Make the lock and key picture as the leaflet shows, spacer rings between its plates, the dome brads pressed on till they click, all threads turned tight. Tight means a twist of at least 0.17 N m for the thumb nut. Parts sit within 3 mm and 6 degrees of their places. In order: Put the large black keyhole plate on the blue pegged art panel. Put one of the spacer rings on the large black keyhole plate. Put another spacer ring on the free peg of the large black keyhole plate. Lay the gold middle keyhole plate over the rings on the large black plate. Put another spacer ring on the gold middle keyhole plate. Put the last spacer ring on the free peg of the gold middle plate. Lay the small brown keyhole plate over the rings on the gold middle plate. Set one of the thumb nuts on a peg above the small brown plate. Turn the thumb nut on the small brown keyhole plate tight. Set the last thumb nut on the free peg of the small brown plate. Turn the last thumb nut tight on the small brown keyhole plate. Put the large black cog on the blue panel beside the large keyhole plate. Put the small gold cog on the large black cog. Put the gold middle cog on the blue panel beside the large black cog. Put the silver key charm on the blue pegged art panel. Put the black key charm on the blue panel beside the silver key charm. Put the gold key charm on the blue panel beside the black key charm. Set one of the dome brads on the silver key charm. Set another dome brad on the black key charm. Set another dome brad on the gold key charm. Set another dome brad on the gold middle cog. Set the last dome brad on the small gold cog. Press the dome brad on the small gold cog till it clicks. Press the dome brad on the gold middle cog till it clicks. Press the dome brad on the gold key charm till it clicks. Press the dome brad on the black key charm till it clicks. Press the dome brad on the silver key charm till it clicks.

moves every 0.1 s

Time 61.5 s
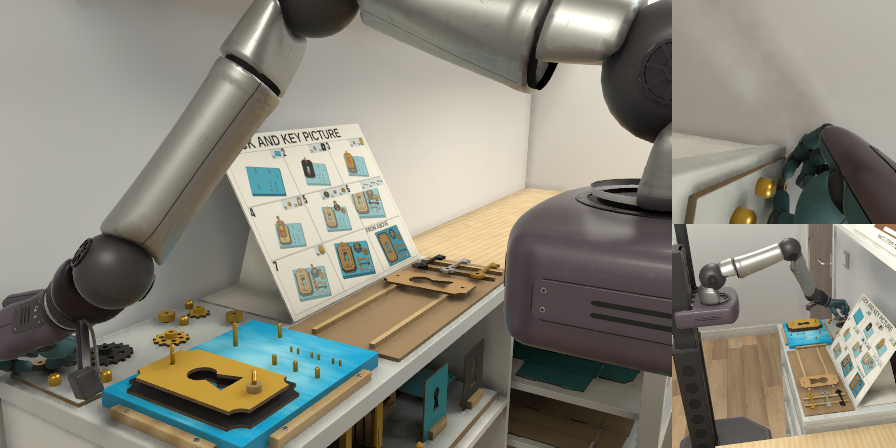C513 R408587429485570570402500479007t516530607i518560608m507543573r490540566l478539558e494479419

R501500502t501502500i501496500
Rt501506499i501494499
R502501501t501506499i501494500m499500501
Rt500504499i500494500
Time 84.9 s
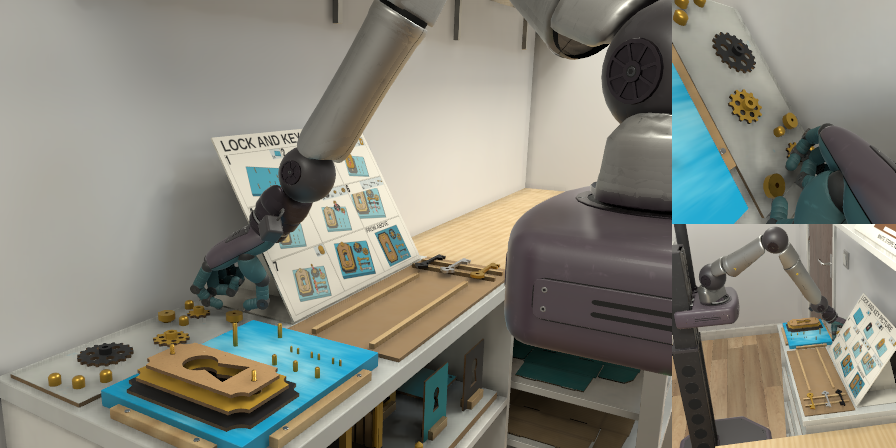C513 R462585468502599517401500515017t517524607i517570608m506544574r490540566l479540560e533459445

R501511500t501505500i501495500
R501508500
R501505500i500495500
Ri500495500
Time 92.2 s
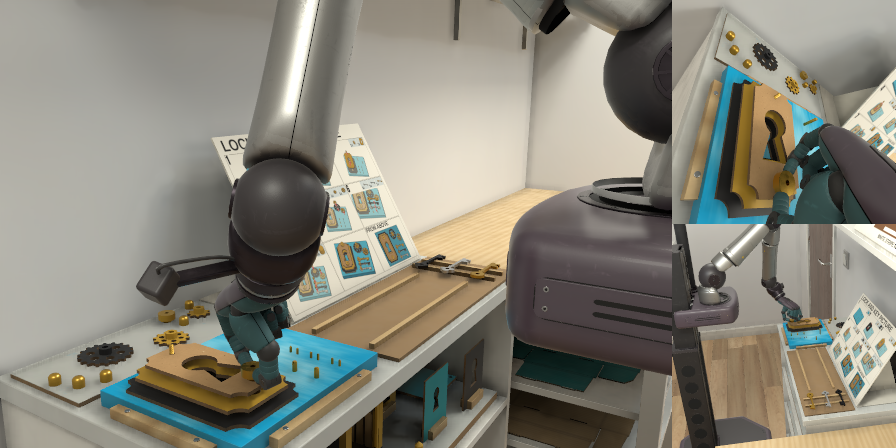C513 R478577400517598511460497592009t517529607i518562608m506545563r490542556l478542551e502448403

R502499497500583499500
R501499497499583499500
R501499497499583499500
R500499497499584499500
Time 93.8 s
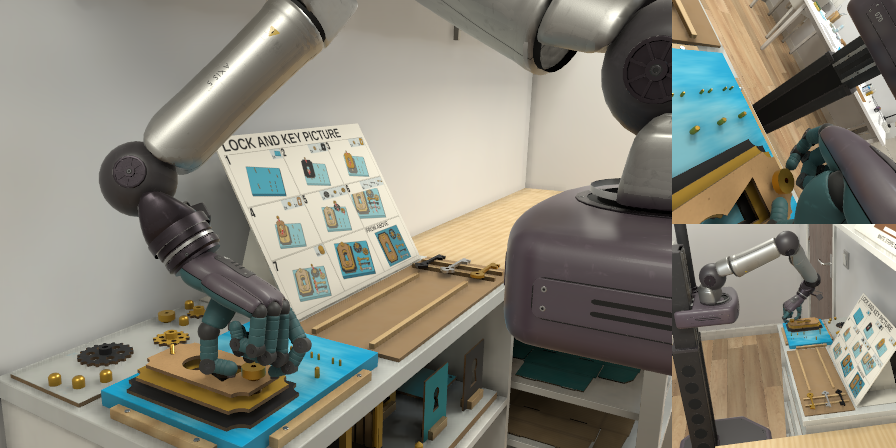C513 R477577398500598479599497488018t517523606i517570608m506543573r490541563l478540557e508468433

R502499501502442501500r500500502l501500501
R501499500503428502500r500500502l501500501
R501499501503421502500
R501499501503418502500l500499501
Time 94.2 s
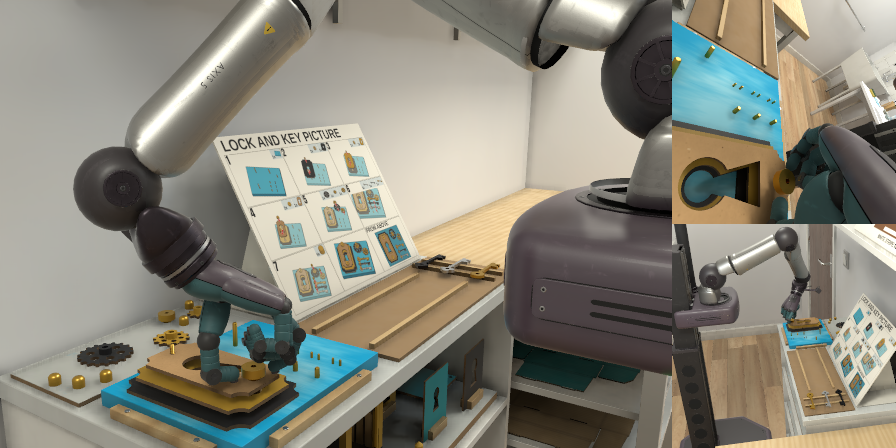C513 R478578398511598485584499554018t517524606i517570608m506543574r490540565l479540559e502465423

R501498502502417502500
R501499502502417503500
R500498501501417503500
R500498500500417503500
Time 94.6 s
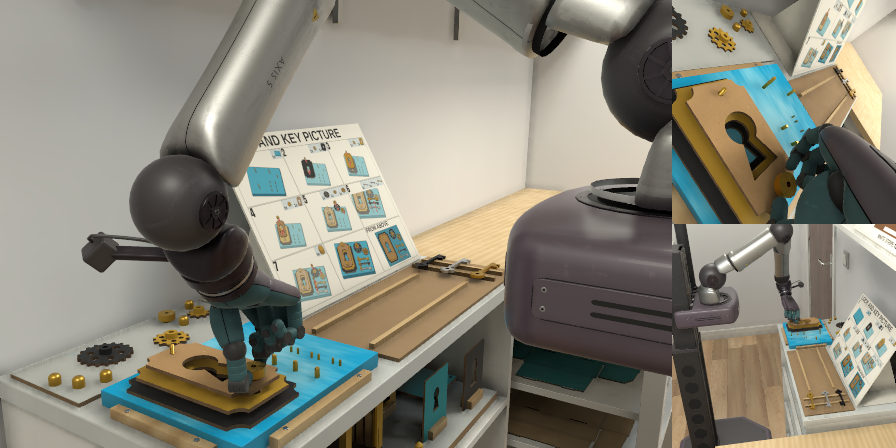C513 R478578400516599500511499599018t517524606i517570608m506543574r490540566l478539559e502457416

R500498499499417503500
R501499499499418503500e527475510
R502499499498420502500
R503499498498422502500e541484533
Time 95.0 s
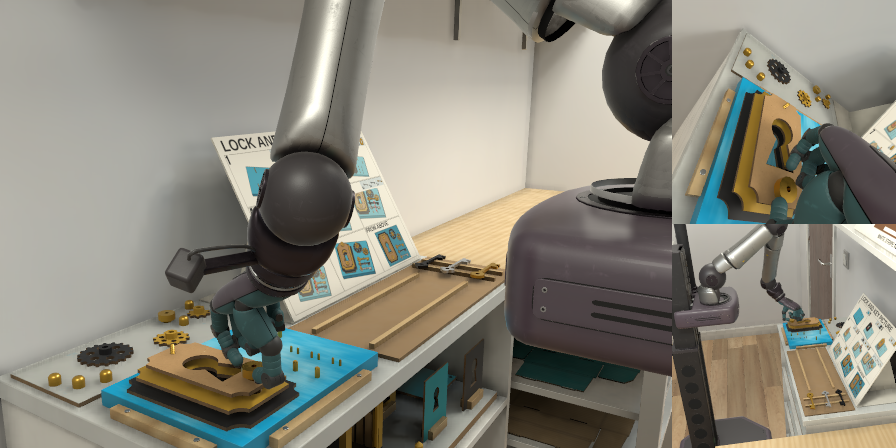C513 R476577401508599510430498572018t517523606i517570608m506543574r490540566l478539559e509449417

R503499498497423501500
R504499498497422501500e559496552
R504499498497421500500e568507560
R505500500497420500500t499502500
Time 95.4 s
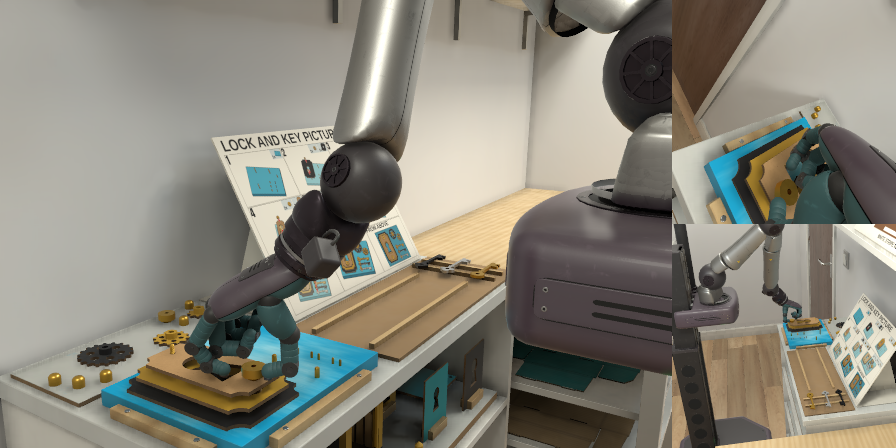C513 R475577399499600509400499497019t518523607i517570608m506543574r490540566l478539559e524446430

R505500503498420499500t498502500
R504500506499421499500e570565571
R503500509500421499500e550577560
R501500509499420499500t497502499e521577543
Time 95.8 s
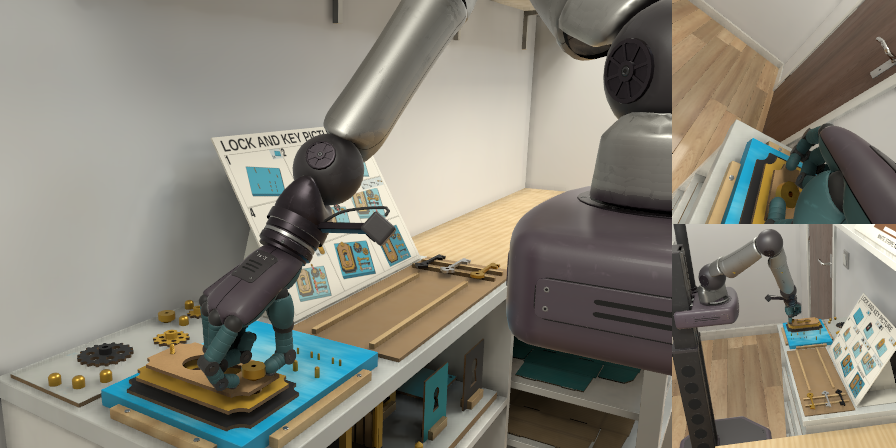C513 R477577398495600504437500422019t518523607i517570608m506543574r490540566l478539559e544461451

R500499506499419498500t497503499e490567524
R501499502499418497500
R502499500500417496500t500501500
R503499499500417496500t501499500
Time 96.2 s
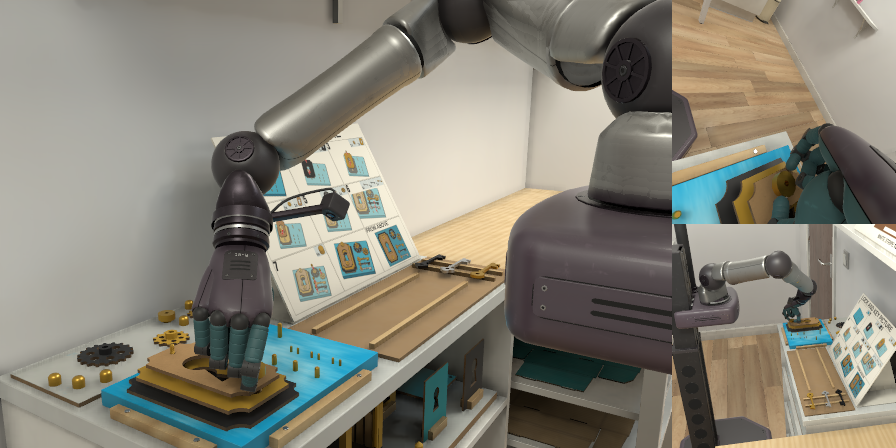C513 R476578399495600500519501402016t516525606i517570608m506543574r490540566l478539559e538479456

R503499499501417496500t502504500i501495500
R503499499502419497500e437509467
R503498500503425497500i501495500
R502498500502446498500t499498500i500495500
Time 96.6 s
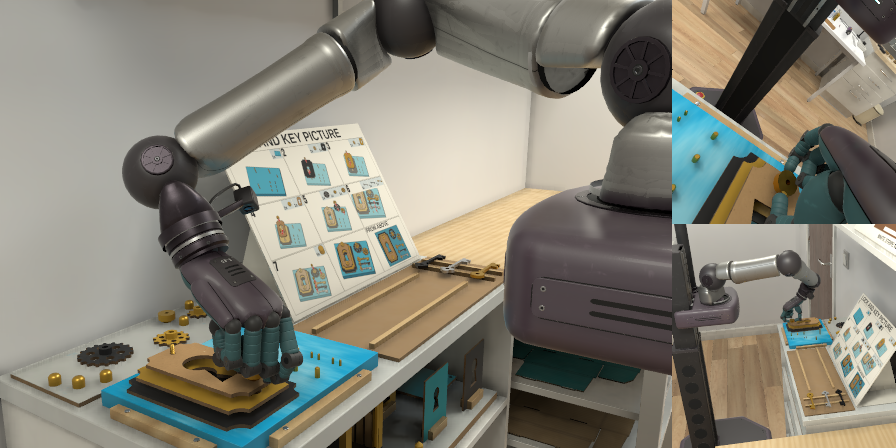C513 R477578399498600499587501451012t518527606i518565608m506543574r490540566l478539559e519483447

R502498500502468498500t499497500i500495500
Rt500499500i500499500
Rt500503499i500498498m500500499r500500499
Rt501507498i501495497m500500497r500500497l501500497
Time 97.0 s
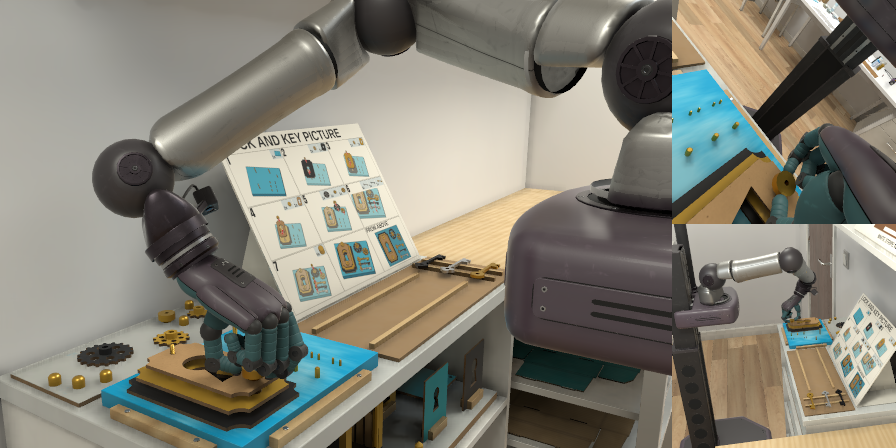C513 R477578399500600500597500477012t517527606i518563608m506543574r490540566l478539559e513482443

Rt500507497i501493496
R501500500500504500500m500500497r500500497
R501499500500522500500t501507498i502492497m500500497r500500497l501501498
R500499500500545500500m500500497l501501498e527503520
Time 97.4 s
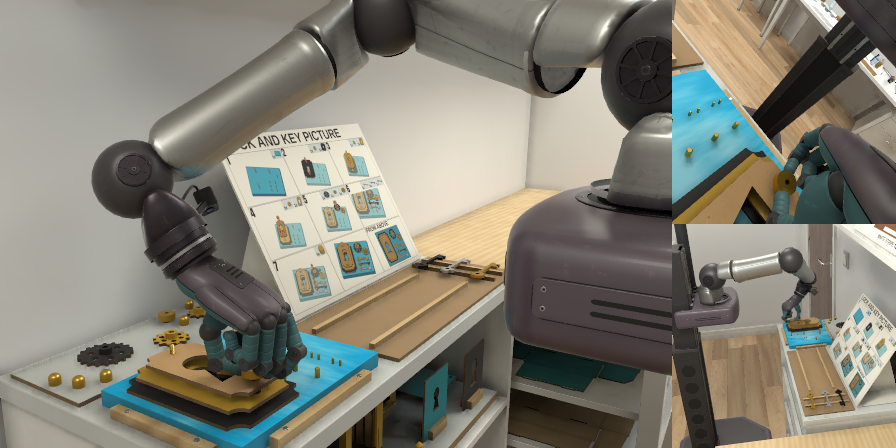C513 R477578399500600500596500472008t517530606i518562607m506543570r490540562l479540556e514482443

R500499500500564500500i501492497m500500497r500500497l500500498
R500500500500575500500m500500497l500500498
R500500501499580500500m500500497r500501497l500500498
R500499501499583501500e566487527
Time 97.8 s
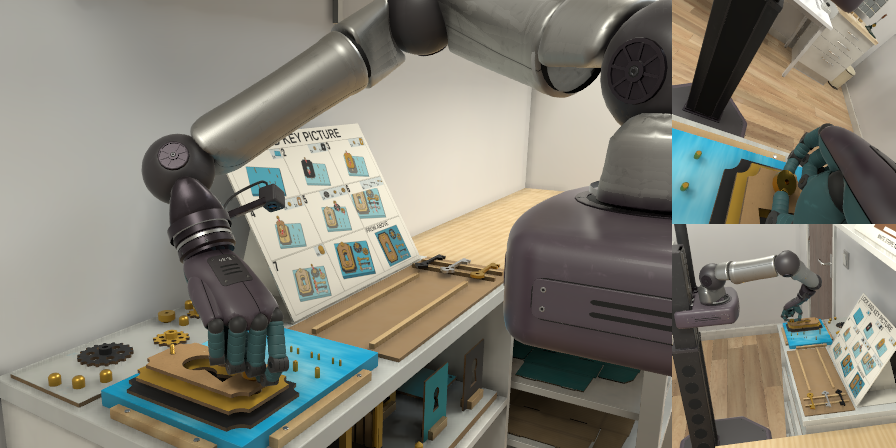C513 R477578399500600501554501416008t518530606i518562607m507543566r490540559l479540553e527481452

R500499501499584501500m500501498r500501498l500501498
R501499501499584501500
R501499500499584501500
R501500500499584501500m500501499r500501499l500501499
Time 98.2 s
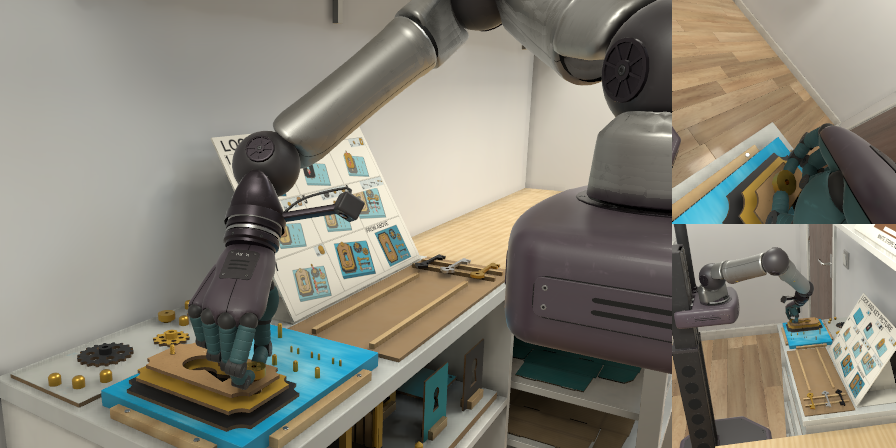C513 R476578399501600501468501405009t518530606i518562607m506544564r490541557l478541551e545472456

R501500499499584501500
R501499499499584501500e454429440
R501499500500584501500
R501499501501584501500
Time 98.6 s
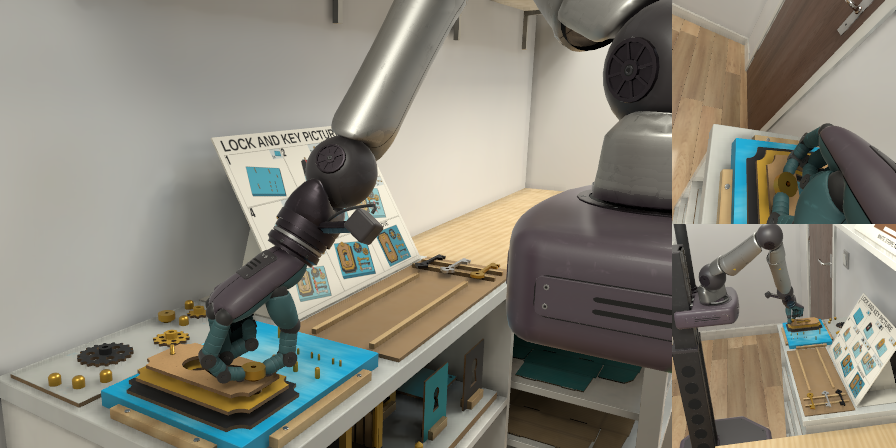C513 R477578399501600498410500456009t517529607i518561607m506545563r490542556l478542551e536451442

R501499502503583500500e429477431
R502499503504581499500
R502499502504580499500e442501444
R503500501504579498500
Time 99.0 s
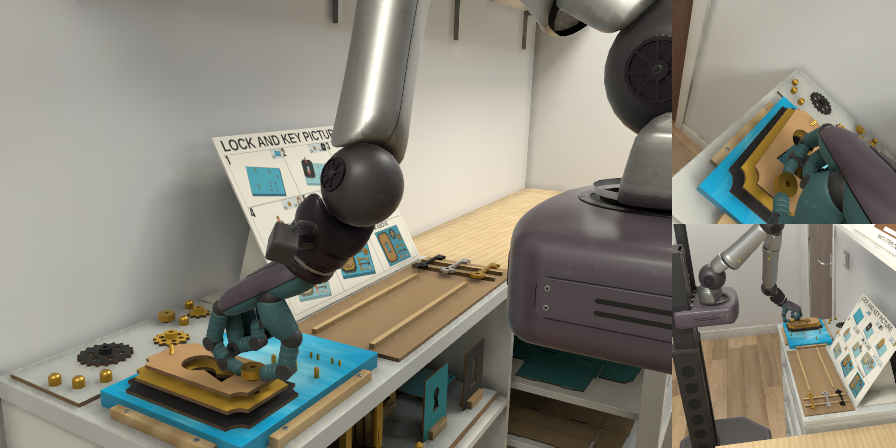C513 R477578400500600497409501542009t516529607i518561607m506545563r490542556l478542551e517446423

R503500500503580498500e458514464
R503500499502582498500
R503500499501583498500
R503500498500583498500
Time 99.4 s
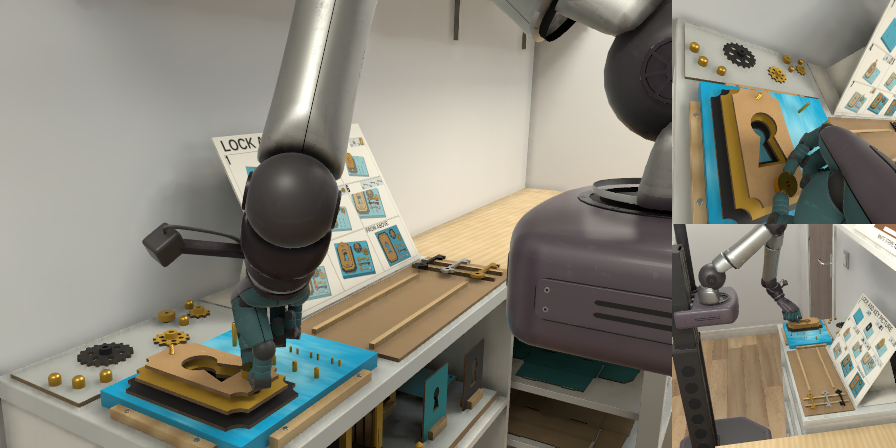C513 R477578400498600499483500599009t517529607i518561607m506545563r490542556l478542551e505451414

R502500498500583498500
R502500498499584498500e489528514
R502499498499584498500
R501499498499584499500t501506497i501494497r499501500
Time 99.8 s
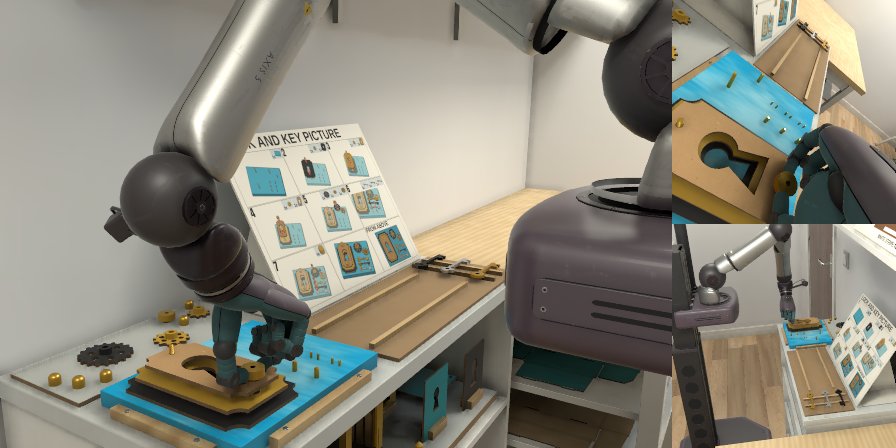C513 R477578399499600500567501575009t517529607i518562607m506545563r490542556l478542551e501458416

R501499498499581499500t500502499i500497499r500501500
R500500498499577499500t500499500i500501500r500499500
R500499499499559499500t500497500i500502500r500499500
R501500499499536499500t500494501i500504500
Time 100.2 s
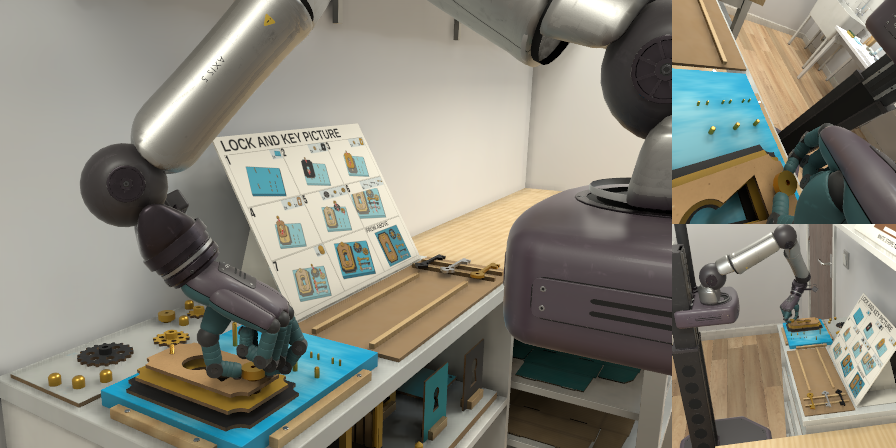C513 R477578399499600500600501502011t517528607i518564608m506545563r490542556l478542551e504464425

Rt500493501i499507500m500499504r500500503l500499503
Rt500496500m500500506r500499503
Rt500500499i499503500m500500506r500499507l501498506
Rm500500506l500499503
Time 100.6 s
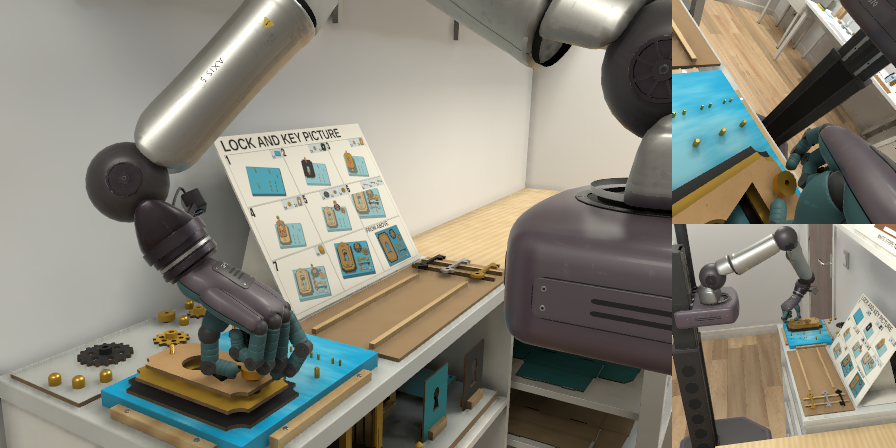C513 R477578399500600500599500488020t517522607i517570608m506545568r490541559l478541553e505464426

R501499500500499500500m500499505
R501499500500482500500r500500502l500500502
R502499501500460500500m500499502r500500502
R502499501500439501500r500500502
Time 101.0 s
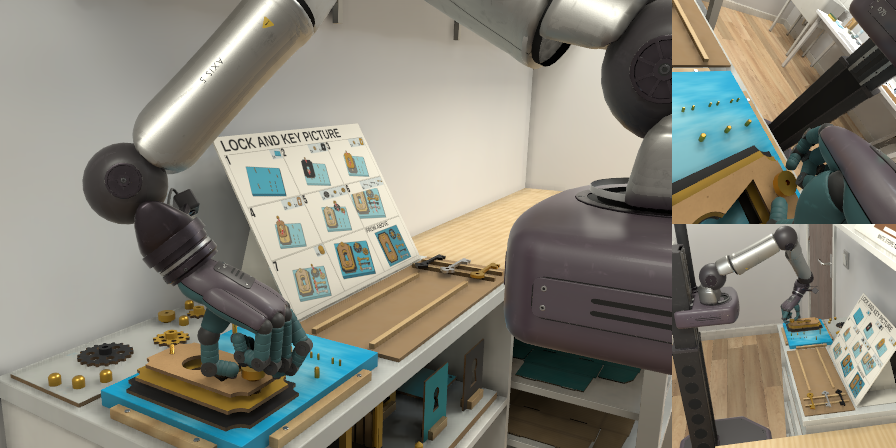C513 R477578399500600500600500503018t517524607i517570608m506544574r490541565l478540558e504464425

R502499501500427500500l501500501
R502499501500421500500l501500501
R501498502501418500500
R501498502501417500500l500499501
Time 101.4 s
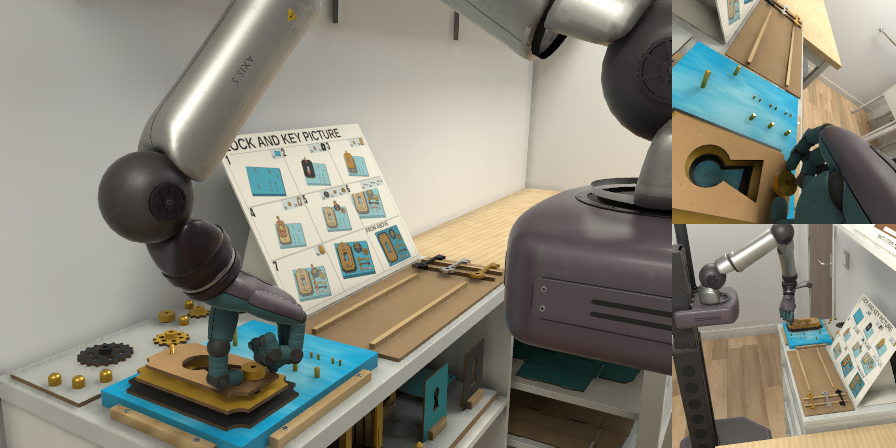C513 R478578399500600499567501574018t517524607i517570608m506543574r490541566l479540559e501459417

R501498502501417501500
R500498501500416500500
R501499500500417500500e521475502
R501499500500417500500
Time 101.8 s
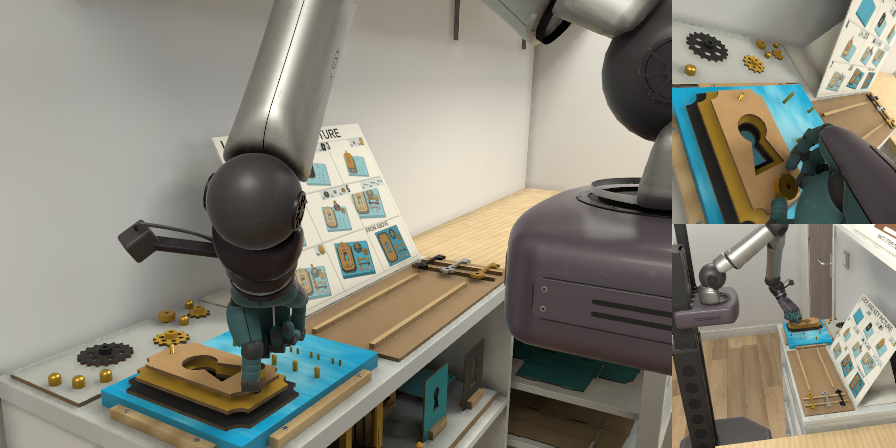C513 R477578400500600500484500599018t517524607i517570608m506543574r490541566l479539559e505451413

R502499499500419500500
R502499498500420500500e538485531
R503499498500421500500
R502499498499421501500t500501499
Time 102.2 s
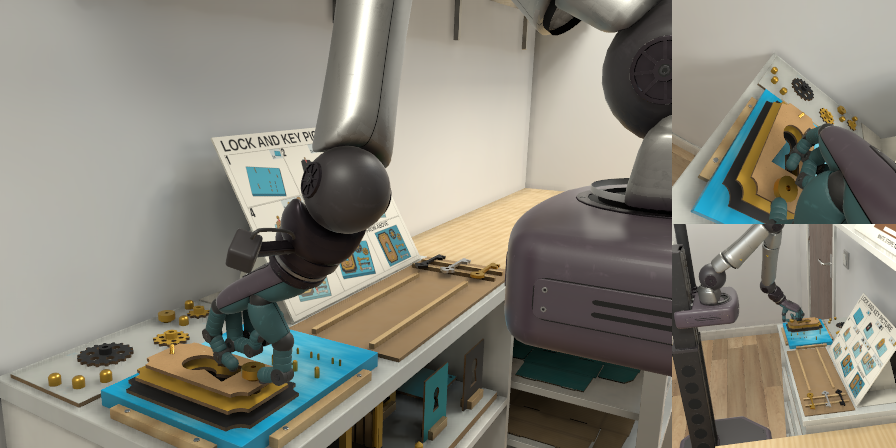C513 R476578400501600500415500552019t517523607i517570608m506543574r490541566l479539559e515445421

R503499498499420501500
R504499499499419501500
R505500502500418500500
R505500505501418501500e574568578
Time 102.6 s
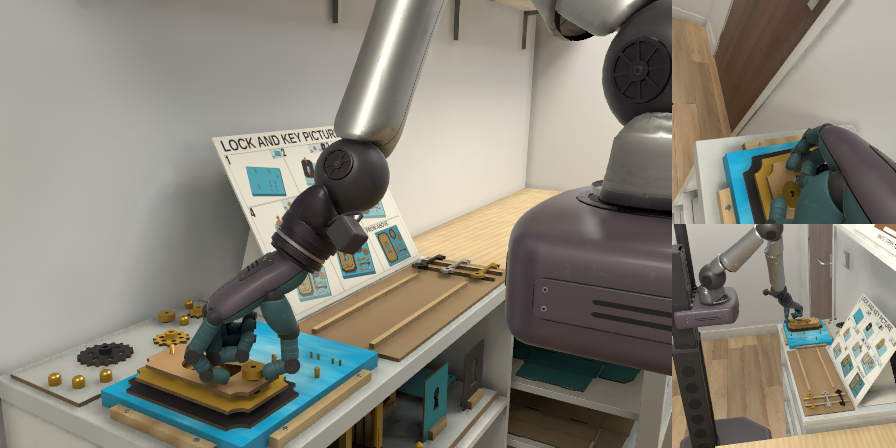C513 R476578397501600498405500468019t518523606i517570608m506543574r490541566l479539559e533450439

R503499509502418501500t499501500
R501498508501418502500t498501500
R500498506499418501500
R501498503499418500500
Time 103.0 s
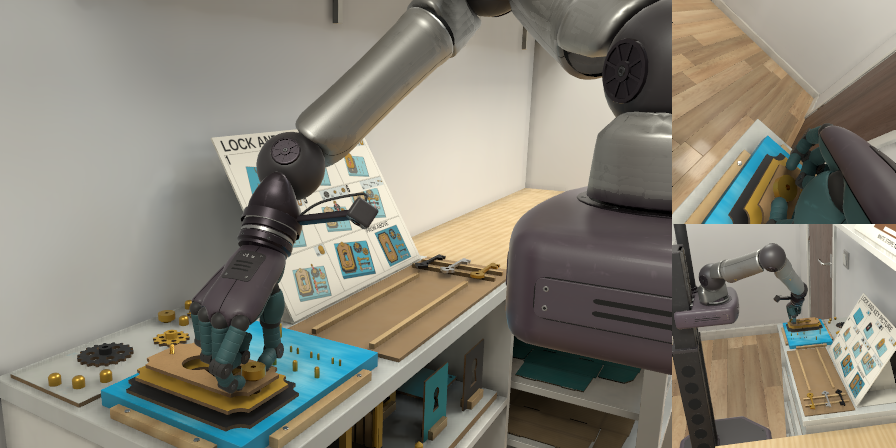C513 R476578398500600502455502411018t517523606i517570608m506543574r490541566l479539559e546473456

R502499501499417500500t499501500
R503499499499417499500t501500500
R502499499499417499500
R502499499499418498500t502504500i501495500e437512470
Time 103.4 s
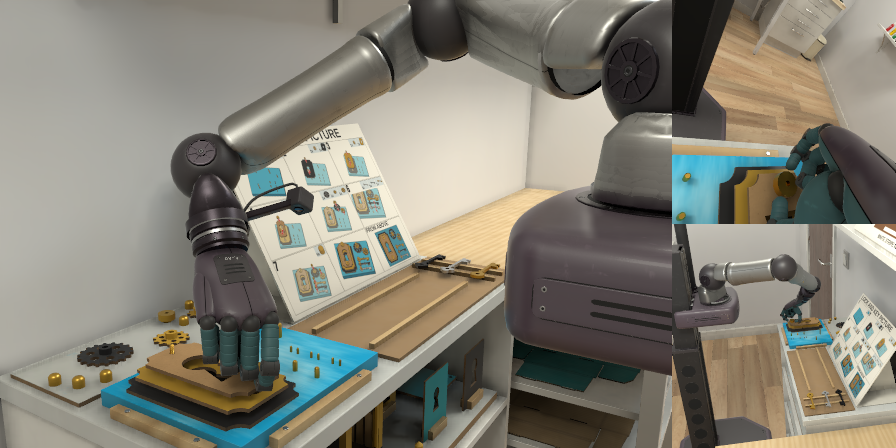C513 R477578399498600501551501414018t517524606i517570608m506543574r490541566l479539559e530484454

R502498499500420498500
R502498499500435498500t500504500i500495500
R502498500501458498500i500495500
R501499500501479499500t499497500i500495500
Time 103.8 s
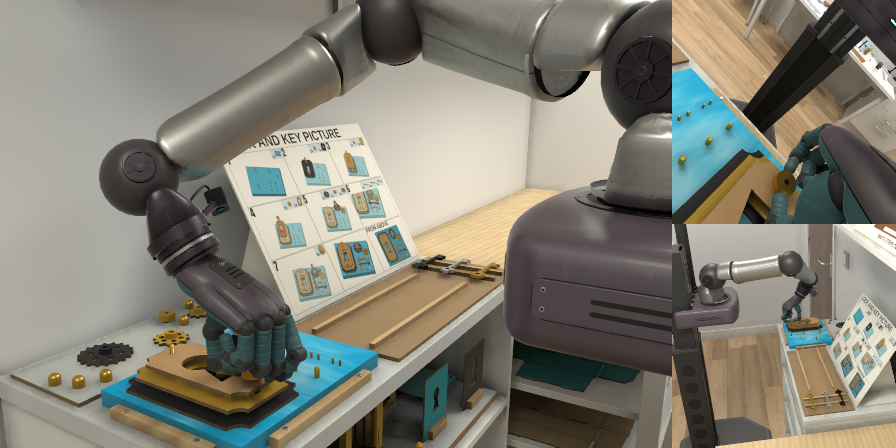C513 R477578399499600499594501466012t518527607i517565608m506543574r490541566l479539559e515485445

Ri500497500
Rt500502498i501498498
Rt500506498i501496497m500500497r500500497l501501498
Rt500507498i501494497
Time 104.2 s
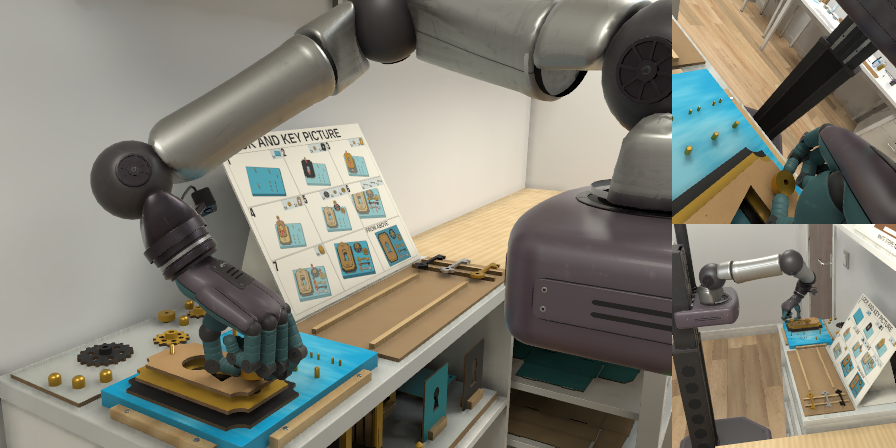C513 R477578398500600500597500477011t517527606i518563608m507543573r490541565l479539559e513485444

R501499501500512500500t500502500i500497499m500500497r500500497l501500497e508504507
R501499501500533500500m500500497r500500497l500500498
R500499501500555500500m500500497l500500498
R500499501500570500500m500500497r500500497l500500498e550501531
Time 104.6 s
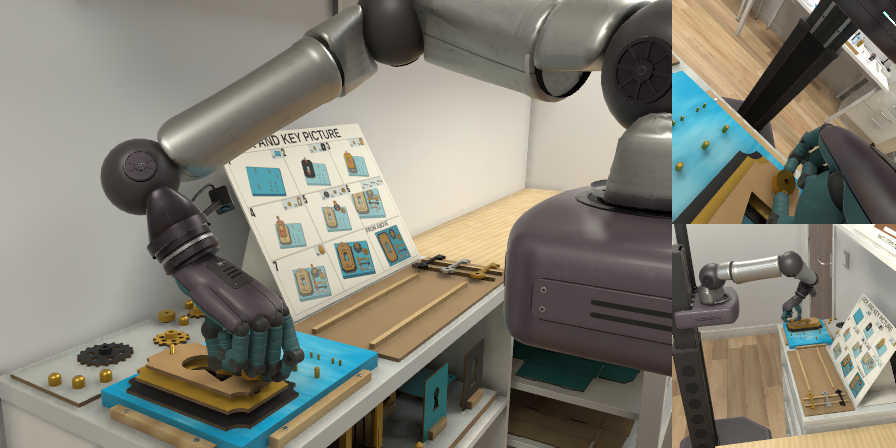C513 R477578399500600501588501453010t517528606i518563608m507543569r490540561l479539556e518485447

R500499501499578500500t501502499i501496498m500500497r500500497l500501498
R500499501499582500500i501495498m500500497l500501498
R500499501499584500500t501504498m500500497r500501498l500501498
R501499501499584500500i501494498r500501498l500501498
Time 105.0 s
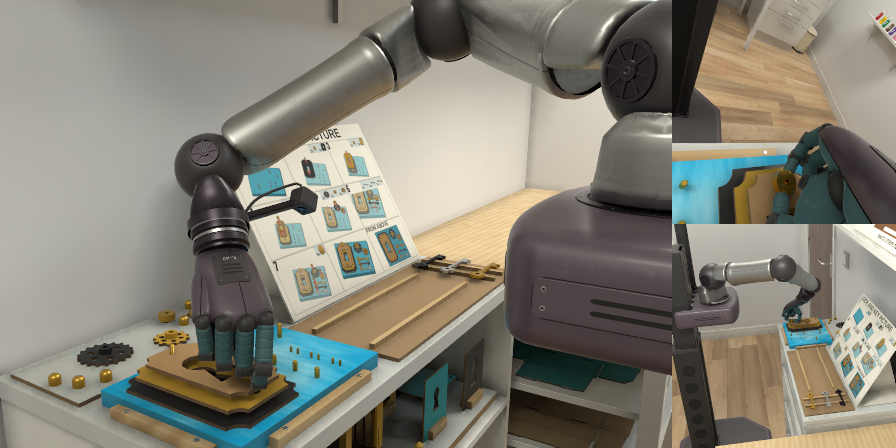C513 R476578399500600501523501403009t517529606i518563607m507543565r490541558l479540553e536482456

R501499501499583501500t501505497i501493497m500501498
R501499500499582501500r499501498l500501499
R502499499499581501500m500501499l500501499
R502499499499580501500m500501499r499501499
